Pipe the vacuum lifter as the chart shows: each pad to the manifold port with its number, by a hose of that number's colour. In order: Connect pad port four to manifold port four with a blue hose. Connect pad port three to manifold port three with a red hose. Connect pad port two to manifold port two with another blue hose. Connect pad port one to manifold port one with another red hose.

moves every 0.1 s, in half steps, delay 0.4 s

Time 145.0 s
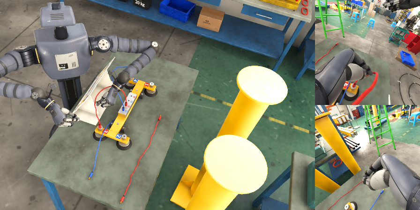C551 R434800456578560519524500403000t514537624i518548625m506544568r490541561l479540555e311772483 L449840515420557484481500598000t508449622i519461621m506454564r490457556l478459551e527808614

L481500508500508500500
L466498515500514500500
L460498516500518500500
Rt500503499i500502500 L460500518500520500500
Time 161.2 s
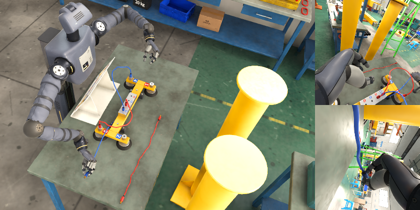C551 R442888427482551416596489473002t513536624i515562625m506545562r490542556l478542551e383806444 L520812586461557428412500548015t514475625i515433625m506457574r490460566l479461559e478803700

R495428485481498506500
R495426487481498506500
R497426490483498504500t501512497i502489497
R499426492483498504500t501511497i502490497
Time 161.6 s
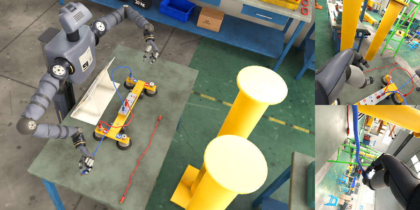C551 R440870422480532408596489475002t513536624i515562625m506545562r490543556l478542550e374801445 L520812586461557428412500548015t514475625i515433625m506457574r490460566l479461559e478803700

R499426494485498505500i502489497
R501424494485498505500i501490497
R501424494488498503500
R500424496488498503500
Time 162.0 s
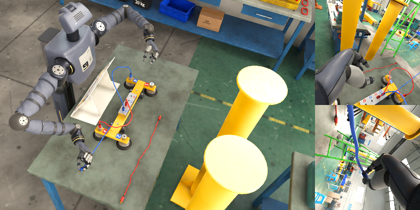C551 R439854419480520404597490478002t513536625i516562625m506545562r490543556l478542550e366797447 L520812586461557428412500548015t514475625i515433625m506457574r490460566l479461559e478803700

R500424496486498503500t501512496i502488496e464494517
R501424494486498503500t501510497i502490497e466498519
R503422494487498505500t501512496i502488496
R504420496487498505500t501510497i501490497
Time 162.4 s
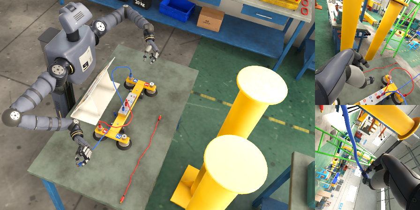C551 R440839418481511402598491480002t513536625i515562625m506545562r490543556l478542550e360794450 L520812586461557428412500548015t514475625i515433625m506457574r490460566l479461559e478803700

R506416497488496503500t501511496i501489496
R510412499490496501500t501514495i502487496
R514408499492496501500t501512496i502489497
R518406500492494503500t501514495i502487496
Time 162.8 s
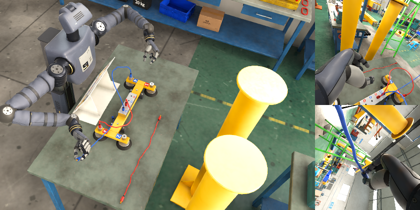C551 R440822417482501402598492482002t513536624i516562625m506545562r490543556l478542550e352793454 L520811586461557428412500548015t514475625i515433625m506457574r490460566l479461559e478803700

R522402502492492501500t502515495i502485495e496508502
R526398505494492499500t503517494i503483494e509514495
R530396505496492500500t503519493i503481493
R534396505496490502500t503521492i503479492
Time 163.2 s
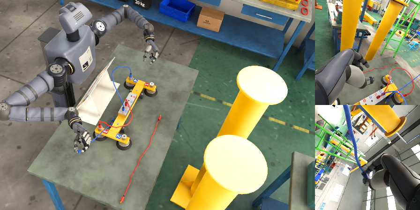C551 R443800417486493401599493486002t512537624i516562625m506545562r490543556l478542550e348792457 L520812586461557428412500548015t514475625i515433625m506457574r490460566l479461559e478803700

R536394505496490502500
R535394507498490500500i504479492
R533398507498490500500
R530406505496492500500
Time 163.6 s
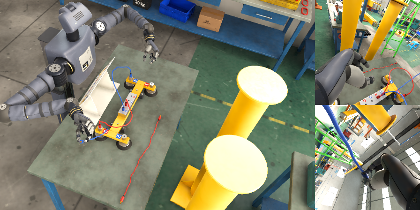C551 R449780418491490401599493492001t512537624i515561625m506545562r490543556l478542550e350794455 L520812586461557428412500548015t514475625i515433625m506457574r490460566l479461559e478802700

R522426504498494500500
R516450504498496500500
R508474503t505518494i501483494
Rt505512496i500489496r500501500
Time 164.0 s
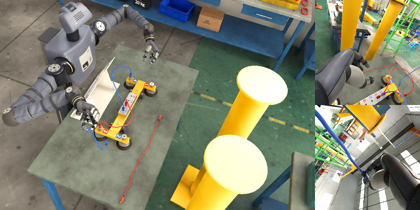C551 R457756419499488401600493499001t511537624i517561625m506545562r490543556l478542550e364792448 L520812586461557428412500548015t514475625i515433625m506457574r490460566l479461559e478802700

Rt505514495i501487495
Rt505517494i503485494
Rt504519493i503483494
Rt504521492i503481493
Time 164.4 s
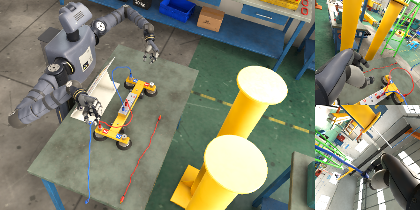C551 R459749420500487401600493501001t511537624i516561625m506545562r490543556l478542550e369791446 L520812586461557428412500548015t514475625i515433625m506457574r490460566l479461559e478802700

Rt504522491i503480492
hold
Rt504521492i502480492
hold
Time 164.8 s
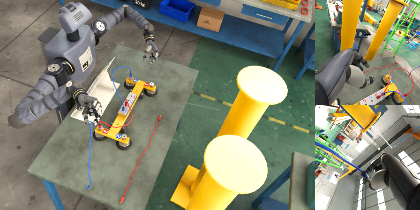C551 R459749420500487401600493501001t513536624i517561625m506545562r490543556l478542550e369791446 L520812586461557428412500548015t514475625i515433625m506457574r490460566l479461559e478802700

hold
hold
hold
hold
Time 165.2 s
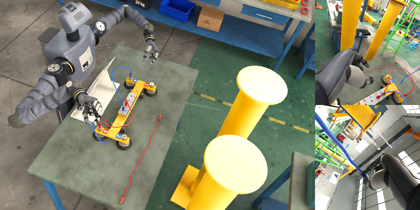C551 R459749420500487401600493501001t512537624i517561625m506545562r490543556l478542550e369791446 L520812586461557428412500548015t514475625i515433625m506457574r490460566l479461559e478802700

hold
hold
Rt506521492
hold
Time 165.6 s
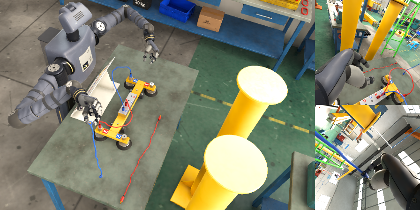C551 R459749420500487401600493501001t512537624i517561625m506545562r490543556l478542550e369791446 L520812586461557428412500548015t514475625i515433625m506457574r490460566l479461559e478802700

hold
hold
hold
hold
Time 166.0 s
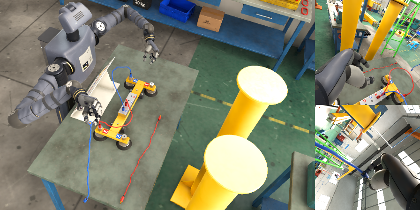C551 R459749420500487401600493501001t513537624i517561625m506545562r490543556l478542550e369791446 L520812586461557428412500548015t514475625i515433625m506457574r490460566l479461559e478802700

hold
hold
hold
hold
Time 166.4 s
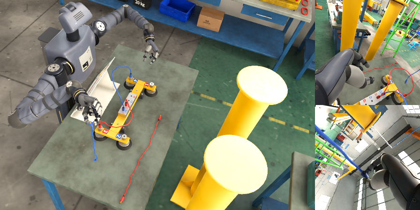C551 R459749420500487401600493501001t513537624i517561625m506545562r490543556l478542550e369791446 L520812586461557428412500548015t514475625i515433625m506457574r490460566l479461559e478802700

hold
hold
hold
hold
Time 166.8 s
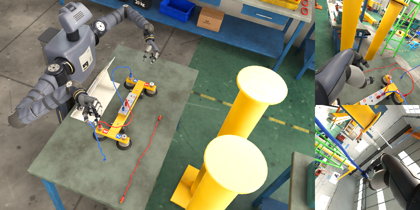C551 R459749420500487401600493501001t513537624i517561625m506545562r490543556l478542550e369791446 L520812586461557428412500548015t514475625i515433625m506457574r490460566l479461559e478802700

hold
hold
hold
hold
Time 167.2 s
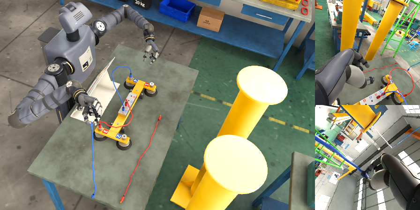C551 R459749420500487401600493501001t513537624i517561625m506545562r490543556l478542550e369791446 L520812586461557428412500548015t514475625i515433625m506457574r490460566l479461559e478802700

hold
hold
hold
hold
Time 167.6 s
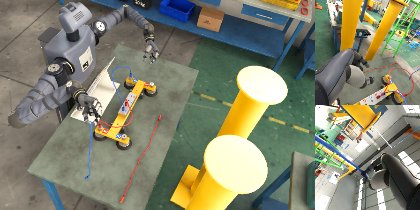C551 R459749420500487401600493501001t513537624i517561625m506545562r490543556l478542550e369791446 L520812586461557428412500548015t514475625i515433625m506457574r490460566l479461559e478802700

hold
hold
hold
hold
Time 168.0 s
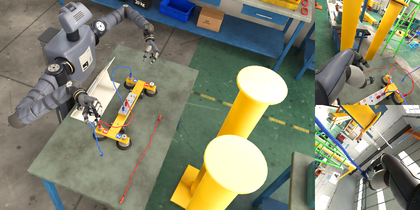C551 R459749420500487401600493501001t513537624i517561625m506545562r490543556l478542550e369791446 L520812586461557428412500548015t514475625i515433625m506457574r490460566l479461559e478802700

hold
Rt506521492
hold
hold
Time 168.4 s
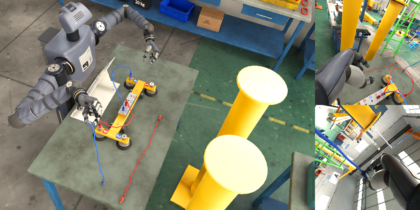C551 R459749420500487401600493501001t513537624i517561625m506545562r490543556l478542550e369791446 L520812586461557428412500548015t514475625i515433625m506457574r490460566l479461559e478802700

hold
hold
hold
hold
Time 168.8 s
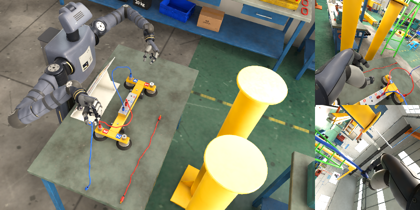C551 R459749420500487401600493501001t515537624i517561625m506545562r490543556l478542550e369791446 L520812586461557428412500548015t514475625i515433625m506457574r490460566l479461559e478802700

hold
hold
hold
hold
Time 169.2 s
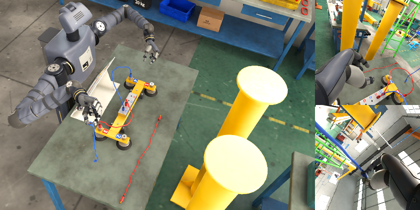C551 R459749420500487401600493501001t515537624i517561625m506545562r490543556l478542550e369791446 L520812586461557428412500548015t514475625i515433625m506457574r490460566l479461559e478802700

Rt502522491
hold
hold
hold
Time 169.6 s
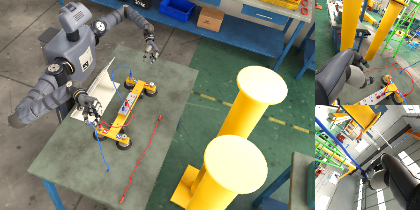C551 R459749420500487401600493501001t515537624i517561625m506545562r490543556l478542550e369791446 L520812586461557428412500548015t514475625i515433625m506457574r490460566l479461559e478802700

hold
hold
hold
hold
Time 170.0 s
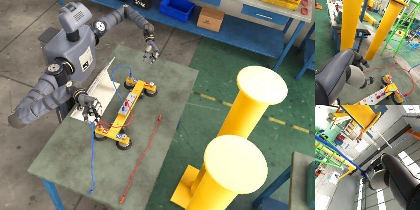C551 R459749420500487401600493501001t514537624i517561625m506545562r490543556l478542550e369791446 L520812586461557428412500548015t514475625i515433625m506457574r490460566l479461559e478802700

hold
R502500500
R506500501500498500500
R512504501
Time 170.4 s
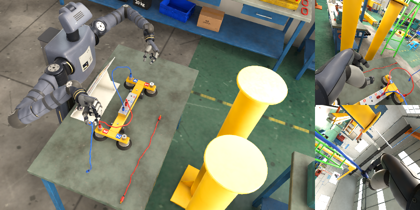C551 R459749420500487401600493501001t514537624i517561625m506545562r490543556l478542550e369791446 L520812586461557428412500548015t514475625i515433625m506457574r490460566l479461559e478802700

R518506504500498500500
R526508505500496500500
R533508507500496500500t503518494i502483494
R541508510500494500500t502512497i500489497
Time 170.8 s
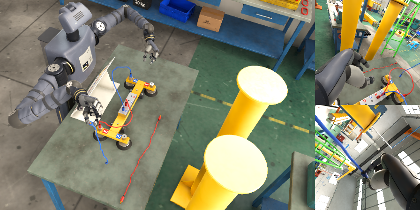C551 R460749420501487401600493502001t514537624i517561625m506545562r490543556l478542550e369791446 L520812586461557428412500548015t514475625i515433625m506457574r490460566l479461559e478802700

R549510515500492500500t502510497i500491497
R556512522500492500500
R562512528500492500500
R567510533500492500500t501510497
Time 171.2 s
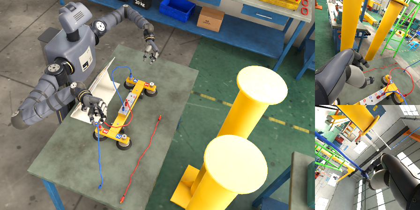C551 R466751421504487401600493504001t514537624i517561625m506545562r490543556l478542550e373791445 L520812586461557428412500548015t514475625i515433625m506457574r490460566l479461559e478802700

R571512539500492500500t501511496i501489497e565492494
R576512548500490500500t501514495i501487496
R577510554500488500500t502516494i502485495
R579510560500488500500t501513496i502487496
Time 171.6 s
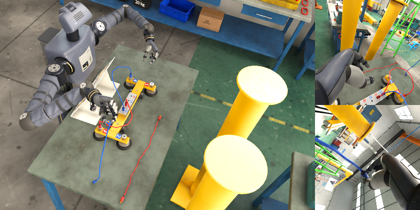C551 R479753426509487401599493510002t514536625i516562625m506545562r490543556l478542550e382791443 L520812586461557428412500548015t514475625i515433625m506457574r490460566l479461559e478802700

R576508566500490500500t501510497i502490497
R571506575500490500500
R566504581500490500500e586492521
R562502588500490500500e586486526
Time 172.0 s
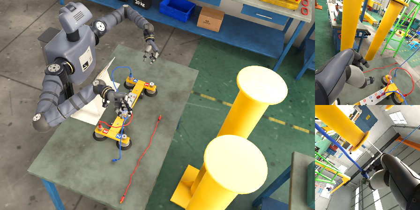C551 R496756436517487402598493518002t514537624i515562625m506545562r490543556l478542550e398790442 L520812586461557428412500548015t514475625i515433625m506457574r490460566l479461559e478802700

R557500592500490500500e583486530
R553500596500492500500e585488536
R549498597500492500500e584490542
R545498599500492500500e580486548
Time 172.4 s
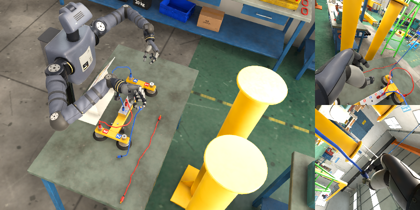C551 R511757453524488404597493525002t514536624i516562625m506545562r490543556l478542550e417789445 L520812586461557428412500548015t514475625i515433625m506457574r490460566l479461559e478803700

R542496601500492500500e577484554
R540494604500492500500e575482560
R540494604500492500500
R538494604500492500500
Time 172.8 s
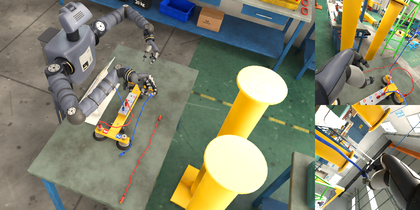C551 R523757473530488405595493531002t514536624i516562625m506545562r490543556l478542550e435786453 L520812586461557428412500548015t514475625i515433625m506457574r490460566l479461559e478802700

R538494604500492500500
R536492604500492500500t500510497
R536492604500492500500e551480579
R536492604500492500500e544478581
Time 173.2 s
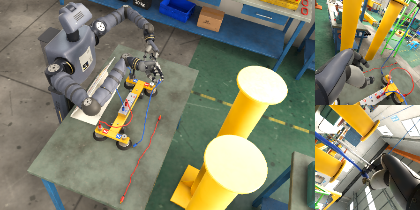C551 R532756496535488407593493536002t514536624i516562625m506545562r490543556l478542550e451783465 L520812586461557428412500548015t514475625i515433625m506457574r490460566l479461559e478803700

R536490604500492500500
R534490600498492500500
R533490596498492500500e526484581
R532492587500492500500e515462576
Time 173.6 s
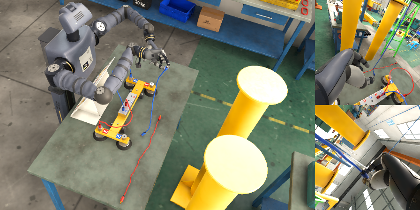C551 R541755518540488409591493541002t513536624i516562625m506545562r490543556l478542550e464779482 L520812586461557428412500548015t514475625i515433625m506457574r490460566l479461559e478803700

R528490581500492498500t502511497i501489497e503444571
R525490573500494500500t502513496i502487496e495442568
R522492566500494500500t502516495i502485495e496462562
R519494556502494500500t502518494i502483494e501484554
